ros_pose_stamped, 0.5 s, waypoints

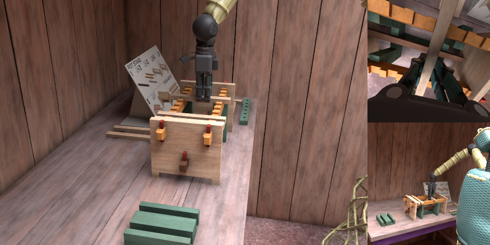R 727 -128 210, 0 -1 -100, -6 -100 1, 23. Base. Camera 611 1066 621, 14 -91 -40, -99 -16 0
pose: {position: {x: 0.7269, y: -0.1276, z: 0.2099}, orientation: {x: 1.000, y: -0.030, z: -0.002, w: 0.004}}
gripper: {position: 0.0232}
base: {forward: 0.0000, left: 0.0000, turn_left: 0.000}

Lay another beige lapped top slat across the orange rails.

pose: {position: {x: 0.7218, y: -0.1278, z: 0.2069}, orientation: {x: 1.000, y: -0.030, z: -0.001, w: 0.002}}
gripper: {position: 0.0000}
base: {forward: 0.0001, left: 0.0000, turn_left: -0.001}
